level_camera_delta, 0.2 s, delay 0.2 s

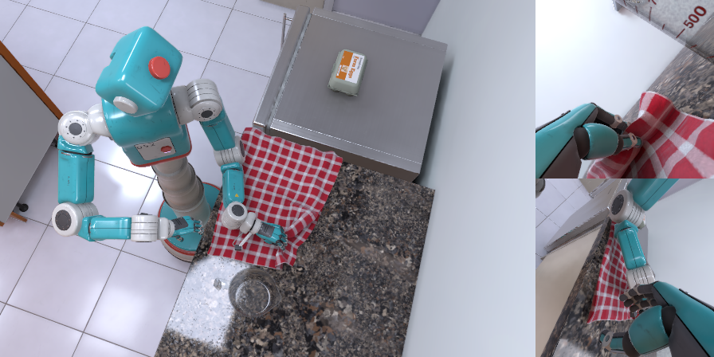R -177 1096 263, 16 96 -24, 78 2 62, 38, tips 10 7 82, 14 55 83, 3 55 83, -8 55 80, -18 56 72. L 72 1177 247, 55 79 -29, -75 61 25, 0, tips 10 -24 84, 15 -33 83, 2 -32 84, -9 -30 82, -18 -30 73. Camera 2122, 2 93 36, 100 -3 0

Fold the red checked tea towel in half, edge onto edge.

R500500500t500500500i500501500m499500500r500500500l500500500 L489509505500500500500t506456468i494524484m502515490r501502499l500500500
